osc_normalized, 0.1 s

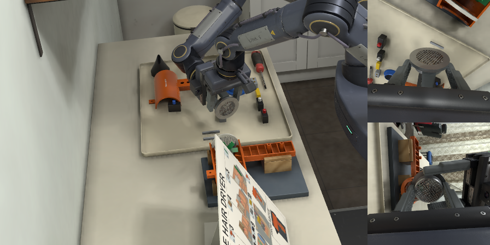R 496 -32 891, -37 92 -15, -6 14 99, 53. L 496 -32 898, 12 -29 -95, 92 38 0, 68. Base. Camera 617 1322 1810, -1 -81 -58, -99 7 -9

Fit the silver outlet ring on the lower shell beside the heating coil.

[0.000, 0.000, 0.000, 0.000, 0.000, 0.000, 0.12, 0.000, 0.000, 0.000, 0.000, 0.000, 0.000, 0.11, 0.000, 0.000, 0.000]
